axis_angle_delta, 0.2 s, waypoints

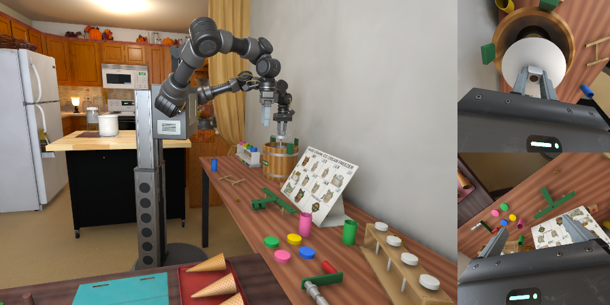R 493 -397 412, 0 0 -100, 0 100 0, 110. L 660 192 288, 0 0 -100, -96 -28 0, 25. Base. Camera 385 -1447 519, -3 97 -22, 100 4 3

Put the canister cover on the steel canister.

right position: 0.0 0.0 0.0
left position: 0.0 0.0 -1.2; rotation: -0.87 -0.31 -0.38 0.1; gripper: 0.0
base: 0.0 0.0 0.0
